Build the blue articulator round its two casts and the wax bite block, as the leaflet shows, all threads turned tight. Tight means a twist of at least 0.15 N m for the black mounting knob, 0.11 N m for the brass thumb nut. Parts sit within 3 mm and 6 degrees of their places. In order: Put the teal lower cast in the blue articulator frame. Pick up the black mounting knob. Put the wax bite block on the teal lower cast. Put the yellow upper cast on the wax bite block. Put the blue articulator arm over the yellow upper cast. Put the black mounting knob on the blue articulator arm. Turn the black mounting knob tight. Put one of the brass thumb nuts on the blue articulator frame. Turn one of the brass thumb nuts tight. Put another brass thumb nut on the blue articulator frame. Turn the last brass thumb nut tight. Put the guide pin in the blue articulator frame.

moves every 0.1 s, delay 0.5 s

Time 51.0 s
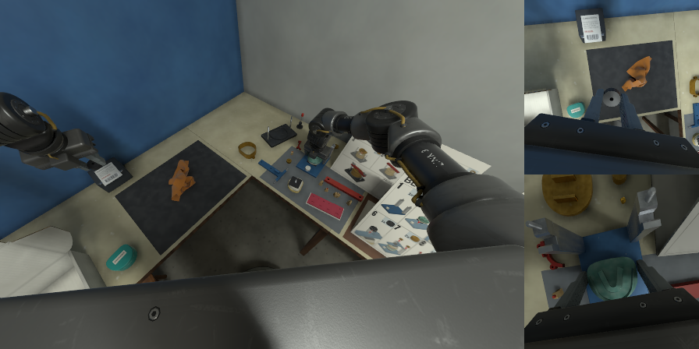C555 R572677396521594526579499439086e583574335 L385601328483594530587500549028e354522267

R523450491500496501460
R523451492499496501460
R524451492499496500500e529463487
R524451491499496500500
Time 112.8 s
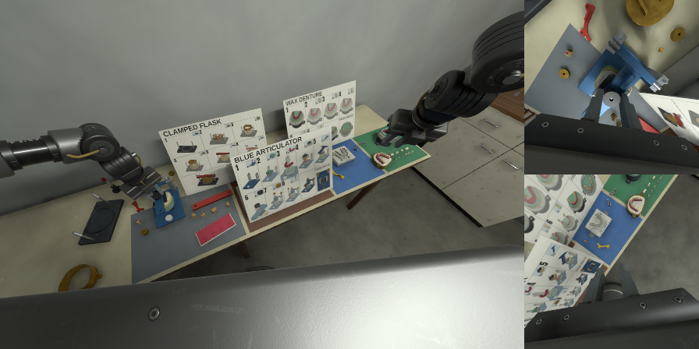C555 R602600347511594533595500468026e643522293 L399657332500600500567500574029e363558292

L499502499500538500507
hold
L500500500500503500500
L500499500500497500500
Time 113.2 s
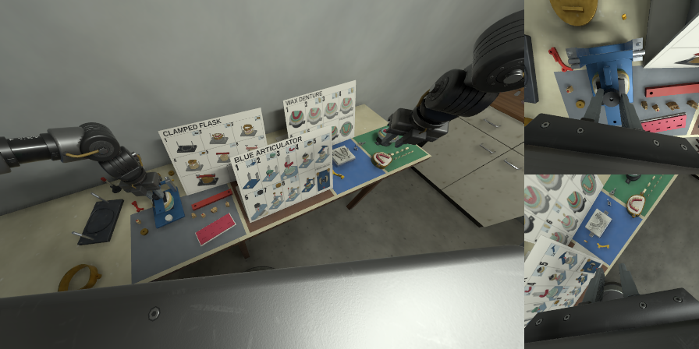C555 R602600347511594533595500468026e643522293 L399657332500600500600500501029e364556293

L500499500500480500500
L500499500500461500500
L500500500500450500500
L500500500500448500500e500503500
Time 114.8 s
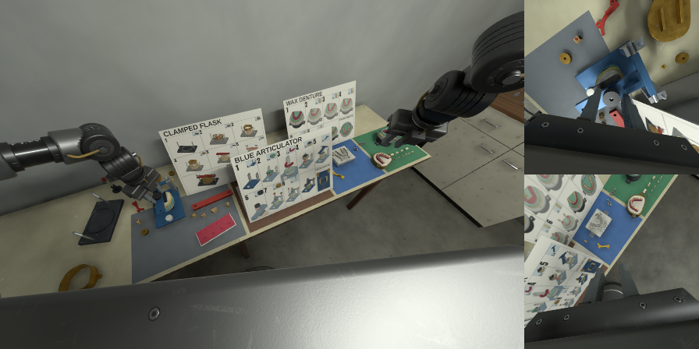C555 R602600347511594533595500468026e643522293 L399657332501600500524500597036e363560292

hold
hold
L500500500500501500493
L500500500500500500504
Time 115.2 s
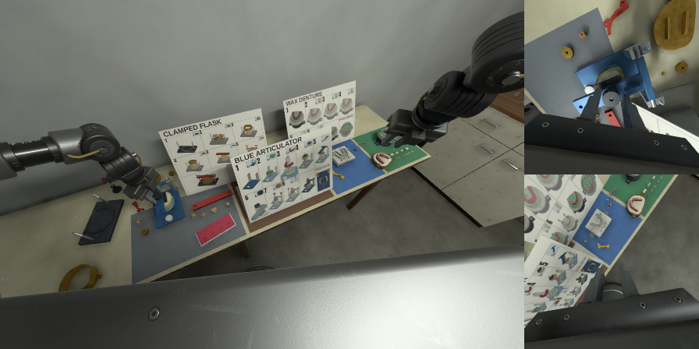C555 R602601347511594533595500468026e643522293 L399657331500600500519500598031e363560292

hold
hold
hold
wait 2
L500501500500508500500
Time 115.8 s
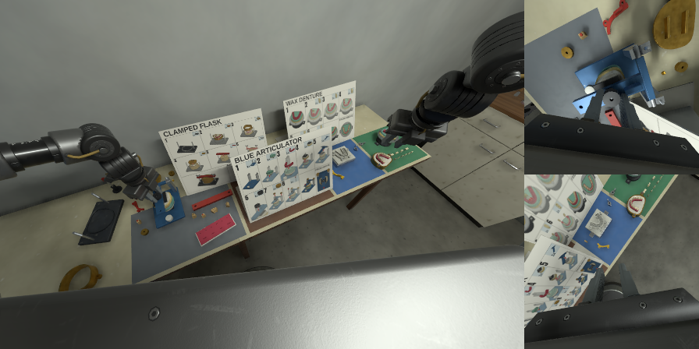C555 R602601347511594533595500468026e643522293 L399657331500600500519500598029e363560292

L500502500500519500500
L500502500500536500500
L500502500500551500500
L500502500500559500500e503492505
L500502499500561500500
L500502499500561500500
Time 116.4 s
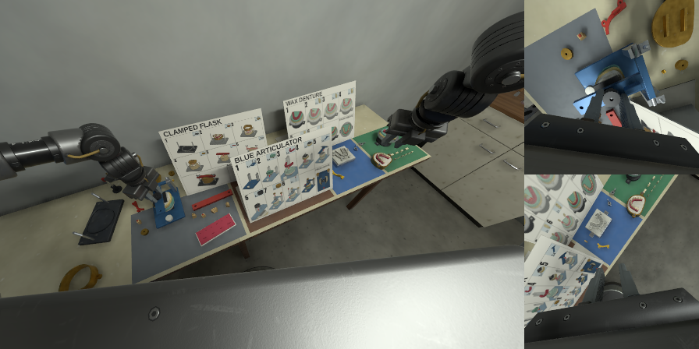C555 R602601347511594533595500468026e643522293 L399657332500600500525500597029e363560292

L500502499500560500500
L500502499500560500500
L500502499500557500510e503494504
L499502499500538500507
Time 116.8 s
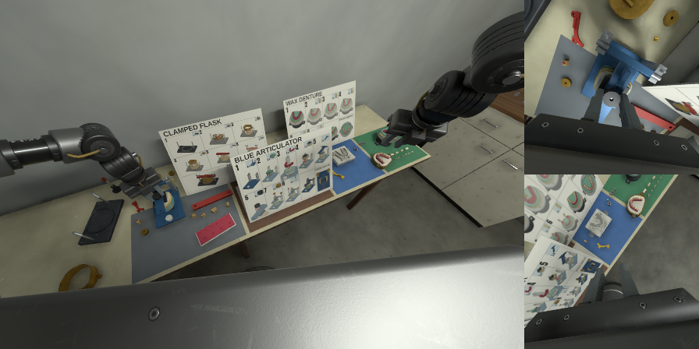C555 R602600347511594533595500468026e643522293 L399657332500600500581500559029e364558293

L499502500500517500500
hold
L500499500500497500500
L500499500500480500500
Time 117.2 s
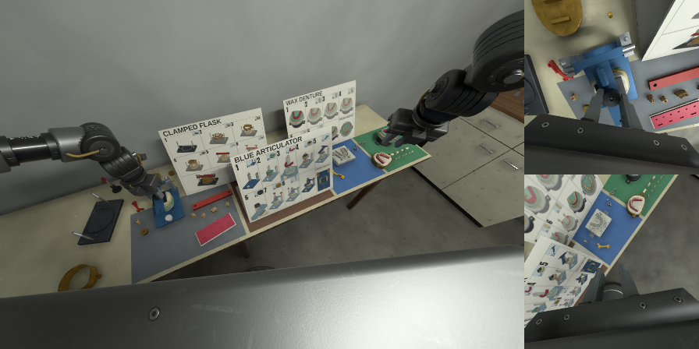C555 R602600347511594533595500468026e643522293 L399657332500600500598500481029e364555294

L500499500500461500500
L500499500500450500500e499504499
L500499500500447500500
L500499500500448500500
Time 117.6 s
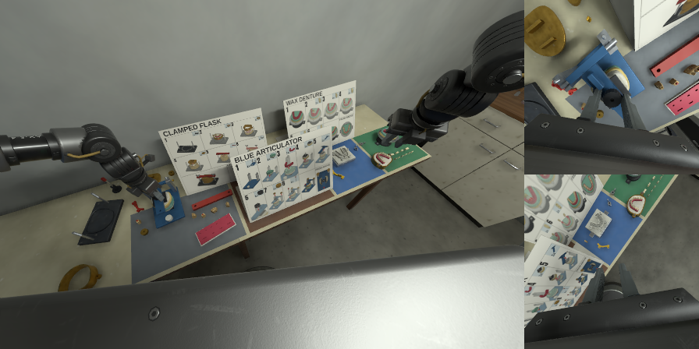C555 R602600347511594533595500468026e643522293 L399658331500600500591500458036e365554294

L500500499500448500500
L500500499500447500500
L500500499499448500500e499504498
L500499501500448500500
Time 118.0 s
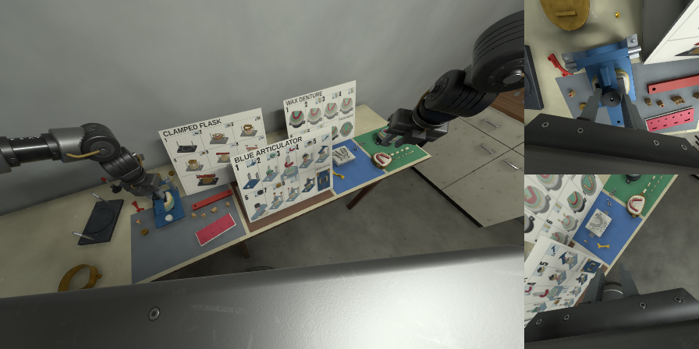C555 R602600347511594533595500468026e643522293 L399657332500600500600500509036e364555294

L500500501500451500500
L500501500500468500500
L500500500500487500500
hold
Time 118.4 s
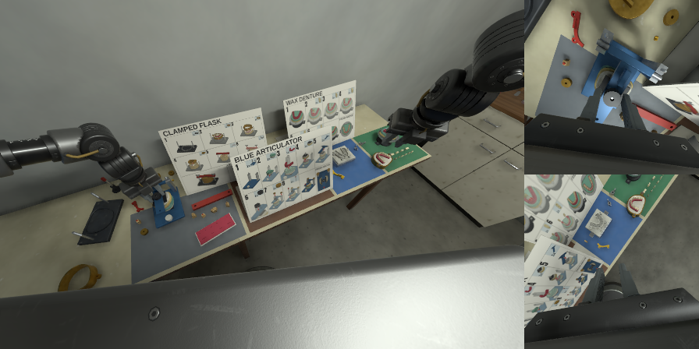C555 R602600347511594533595500468026e643522293 L399657331500600500568500573036e363558292

L500499499500500500488
hold
hold
hold
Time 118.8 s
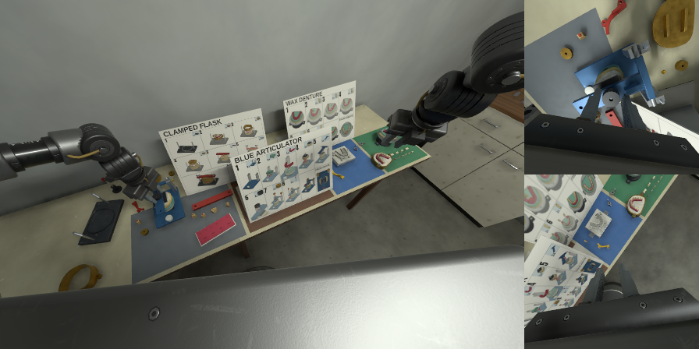C555 R602601347511594533595500468026e643522293 L399657332500600500520500598036e363560291

L500501500500502500500
L500501500500508500494
L500502500500518500500
L500502500500535500500e501495502
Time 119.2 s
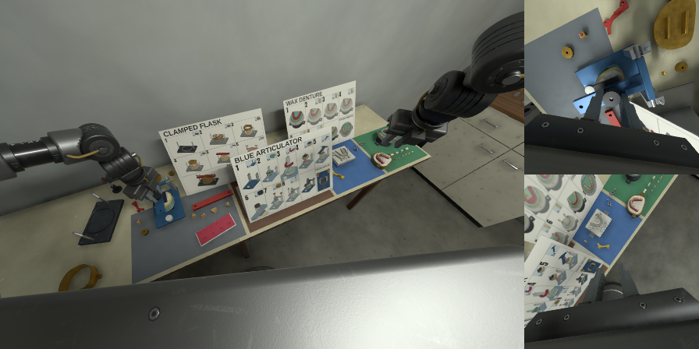C555 R602601347511594533595500468026e643522293 L399657331500600500519500598029e363560291

L500503500500550500500
L500503500500559500500
L500502500500561500500
L500502499500561500500e502492503
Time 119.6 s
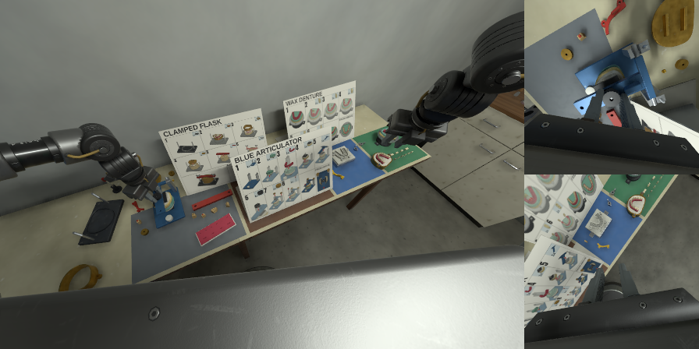C555 R602601347511594533595500468026e643522293 L399657332500600500526500597029e363560292

L500503499500561500500
L500503499500560500500
L500503499500557500510
L499503499500538500507
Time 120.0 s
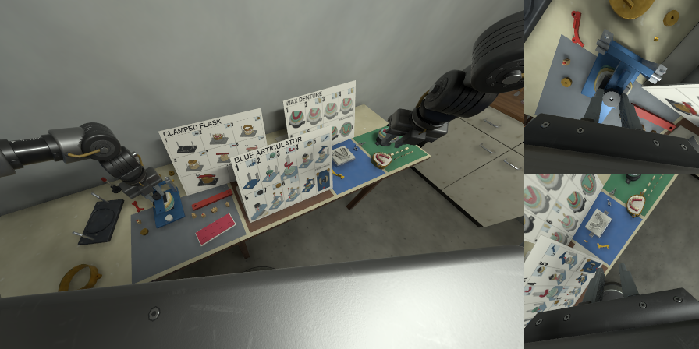C555 R602600347511594533595500468026e643522293 L399657332500600500581500559029e364558293

L499502499500516500500
hold
hold
hold
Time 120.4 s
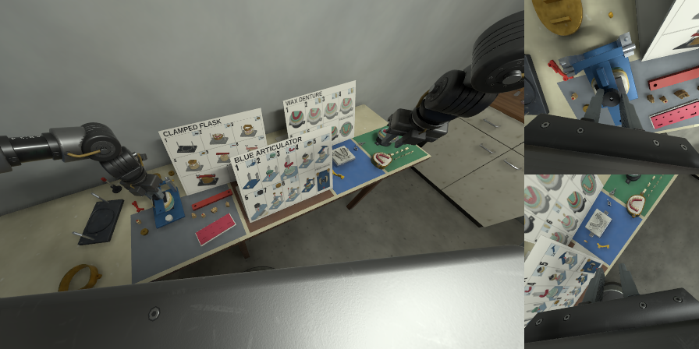C555 R602600347511594533595500468026e643522293 L399657332500600500598500480029e364555294

hold
hold
L500500501500497500500e501497501
L501500500500480500500e500500500
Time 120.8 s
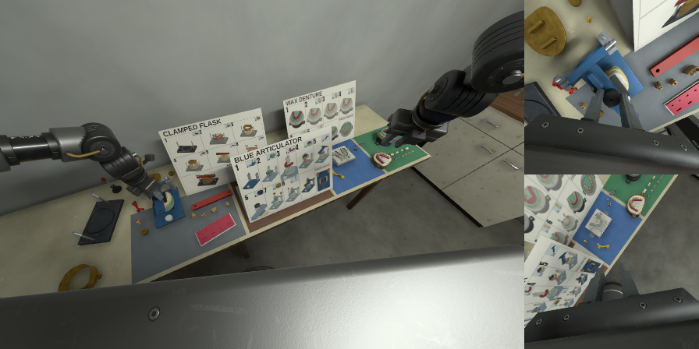C555 R602600347511594533595500468026e643522293 L399657331500600500591500458029e365554294

L501499500500462500500
L500499499500451500500
L499499500500448500500
L499500500500447500500e498504497
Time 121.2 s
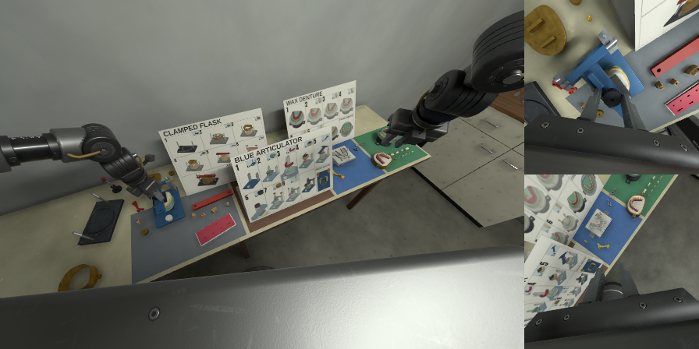C555 R602600347511594533595500468026e643522293 L399658331500600500591500458036e365554294

L500500500500448500500
L500499500500448500500
L500500499500448500500
L500499501500447500500e499504498
